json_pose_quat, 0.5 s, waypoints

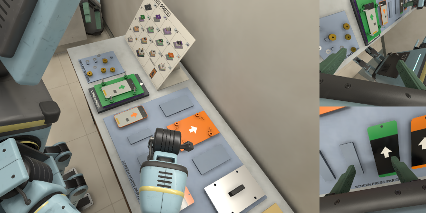R 407 -361 911, 0 1 -100, -14 -99 -1, 79. L 485 263 1070, -30 -69 -66, -50 -48 72, 110. Base. Camera 219 -501 1631, 39 39 -83, 81 -58 10
{"right": {"position": [0.407, -0.361, 0.911], "rotation": [0.003, -0.998, 0.069, 0.001], "gripper": 0.079}, "left": {"position": [0.485, 0.263, 1.070], "rotation": [0.410, 0.859, -0.305, -0.027], "gripper": 0.110}, "base": [0.000, 0.000, 0.000]}

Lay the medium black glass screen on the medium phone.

{"right": {"position": [0.402, -0.395, 0.908], "rotation": [0.002, -0.998, 0.069, 0.000]}}
